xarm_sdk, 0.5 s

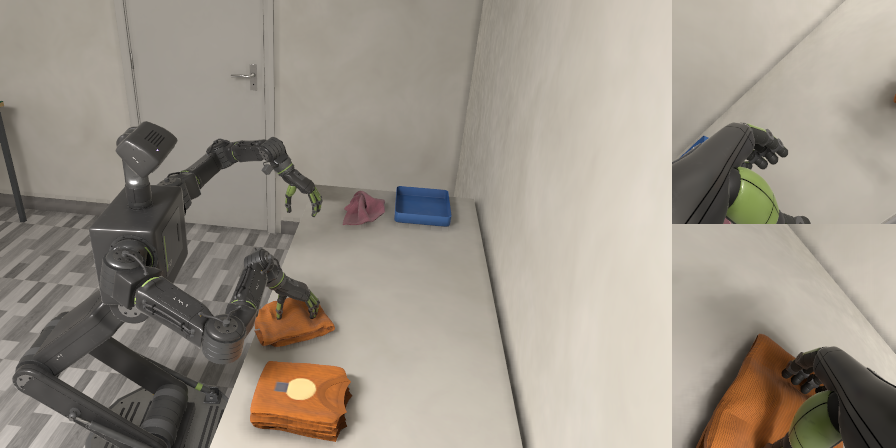R 449 -27 804, 1 0 -100, 95 32 1, 81, tips 14 -2 125, 21 94 125, 3 94 125, -13 89 122, -28 90 109. L 438 299 974, 1 -1 -100, -98 20 -1, 69, tips 15 -5 125, 21 -89 126, 4 -89 126, -12 -90 122, -28 -91 108. Base. Camera 564 -1379 1827, -1 88 -47, 100 3 4
right.set_servo_cartesian([448.7, -27.1, 803.7, 179.6, 0.2, 108.7])
right.set_gripper_position(717)
right.move_thumb(14.1, -1.5, 125.0)
right.move_index(20.6, 94.4, 125.4)
right.move_middle(3.5, 94.5, 125.2)
right.move_ring(-12.8, 88.8, 121.7)
right.move_little(-27.6, 90.3, 108.5)
left.set_servo_cartesian([438.5, 298.8, 974.1, -179.5, -0.4, -101.5])
left.set_gripper_position(615)
left.move_thumb(14.9, -4.8, 124.7)
left.move_index(21.3, -89.3, 125.9)
left.move_middle(3.6, -89.2, 125.6)
left.move_ring(-12.4, -89.7, 122.0)
left.move_little(-27.8, -91.4, 108.2)
base.move(0.0, 0.0, 0.0)

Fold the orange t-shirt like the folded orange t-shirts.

right.set_servo_cartesian([429.1, -30.2, 801.6, 179.9, 0.4, 96.7])
right.set_gripper_position(713)
right.move_thumb(14.7, -1.7, 125.1)
right.move_index(20.8, 93.9, 125.7)
right.move_middle(3.4, 93.8, 125.3)
right.move_ring(-12.9, 88.3, 121.7)
left.set_servo_cartesian([438.6, 298.7, 974.0, -179.5, -0.4, -101.5])
left.set_gripper_position(618)
left.move_thumb(15.0, -4.7, 124.7)
left.move_index(21.3, -89.5, 125.9)
left.move_middle(3.6, -89.4, 125.7)
left.move_ring(-12.4, -89.9, 122.0)
left.move_little(-27.7, -91.6, 108.1)
base.move(0.2, 0.1, 0.0)
